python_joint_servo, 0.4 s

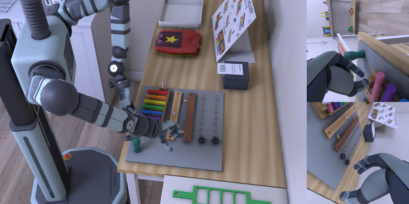R joints 156 47 -10 125 -7 7 -112, 482 -310 938, 46 -27 -85, 50 87 0, 51, tips 13 8 105, 20 71 105, 5 71 105, -8 34 56. L joints 120 -9 29 126 -23 35 -113, 352 -90 858, 57 -19 -80, 32 95 0, 0, tips 13 -30 103, 14 -48 104, 6 -36 59, -8 -34 53. Torso joints 712. Base. Camera 379 -1062 1908, 4 70 -71, 100 -9 -4
right.servo_j([2.714, 0.812, -0.169, 2.177, -0.115, 0.129, -1.950])
right.gripper.move(0.051)
right.move_thumb(0.013, 0.008, 0.105)
right.move_index(0.020, 0.071, 0.105)
right.move_middle(0.005, 0.071, 0.105)
right.move_ring(-0.008, 0.034, 0.056)
left.servo_j([2.102, -0.156, 0.503, 2.207, -0.393, 0.618, -1.977])
left.gripper.move(0.000)
left.move_thumb(0.013, -0.030, 0.103)
left.move_index(0.014, -0.048, 0.104)
left.move_middle(0.006, -0.036, 0.059)
left.move_ring(-0.008, -0.034, 0.053)
torso.move(0.712)
base.move(0.000, 0.000, 0.000)

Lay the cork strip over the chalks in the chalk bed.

right.move_index(0.019, 0.072, 0.105)
right.move_middle(0.005, 0.071, 0.106)
right.move_ring(-0.008, 0.034, 0.055)
left.servo_j([2.104, -0.157, 0.504, 2.207, -0.392, 0.617, -1.974])
left.gripper.move(0.012)
left.move_thumb(0.012, -0.021, 0.105)
left.move_index(0.013, -0.058, 0.105)
left.move_middle(0.005, -0.037, 0.064)
left.move_ring(-0.008, -0.034, 0.056)
